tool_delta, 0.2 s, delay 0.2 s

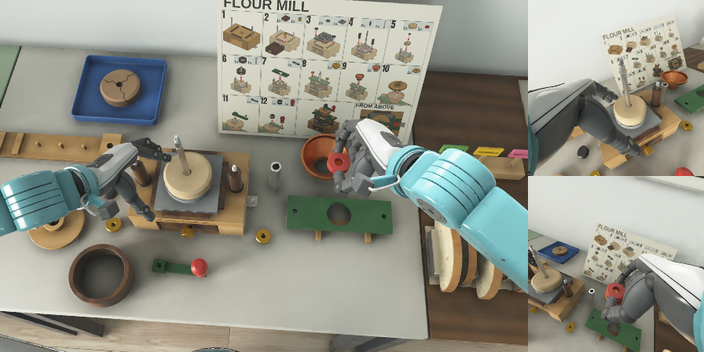R 119 642 314, -47 88 2, 7 1 100, 18, tips 17 24 107, 17 68 108, 7 45 63. L -176 746 325, 48 88 -4, -11 2 -99, 96, tips 16 10 123, 23 -99 126, 6 -105 126. Base. Camera 918, 1 91 42, 100 -2 0

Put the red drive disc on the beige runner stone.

R593516540501501499485t499502498i501494498m500500500 L446579473488498521500t500502500i501494498m500499500 B500500500
